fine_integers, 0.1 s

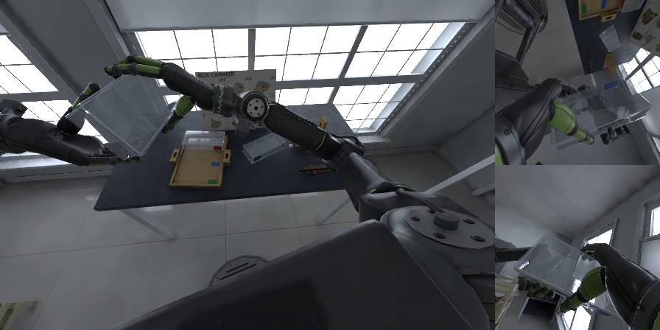R 432 73 470, 14 93 -35, 23 31 92, 96, tips 15 -15 122, 21 113 120, 4 104 125, -13 109 121, -28 111 98. L 407 110 463, 10 -96 27, 23 29 93, 93, tips 15 11 123, 20 -97 125, 4 -97 126, -13 -97 122, -28 -106 101. Base. Camera 93 -24 661, 56 -20 -81, -34 -94 0
43248,7271,46982,-4244,-25273,-17803,9600,1462,-1511,12182,2105,11336,12004,398,10388,12525,-1257,10915,12050,-2828,11114,9753,40689,10952,46317,12730,2381,-1307,9264,1485,1071,12344,2041,-9693,12544,396,-9693,12597,-1265,-9686,12205,-2786,-10582,10105,0,0,0

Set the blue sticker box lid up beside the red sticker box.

43266,7316,46954,-4256,-25248,-17793,8481,1562,89,12482,2105,10436,12304,398,9688,12525,-1257,10615,12150,-2821,10485,10195,40697,10903,46386,12698,2338,-1277,7709,1195,-1948,12750,2002,-7426,12664,401,-8572,12590,-1204,-9174,12233,-2777,-10595,10101,0,-4,-2
